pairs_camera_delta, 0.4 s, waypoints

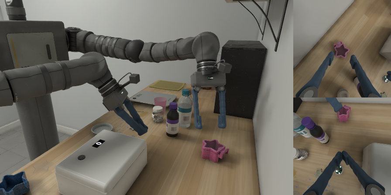R -15 107 638, 58 78 22, -11 34 -93, 0. L 198 82 600, 3 100 -9, -100 2 -6, 57. Camera 385, 0 -94 -35

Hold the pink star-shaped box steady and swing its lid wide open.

R: position x=+88 y=+13 z=-20 rotation rx=-1.8 ry=+8.2 rz=-8.4 grip=+26 | L: position x=+0 y=+0 z=+0
